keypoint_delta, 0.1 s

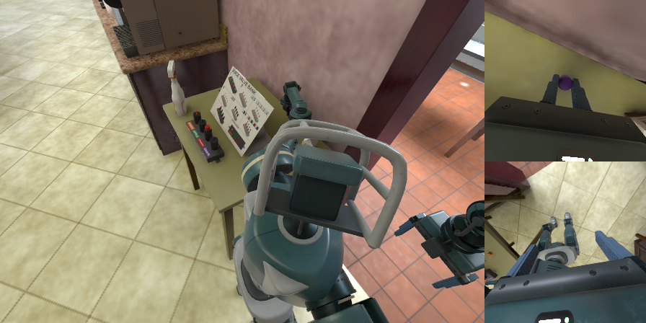R 416 547 157, -1 100 0, 30 0 -95, 110. L 288 864 1036, 19 97 16, 63 0 -78, 25. Base. Camera 907, 1 78 62, 100 -1 0

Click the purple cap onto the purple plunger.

R500500500 L490450495495501504503501495
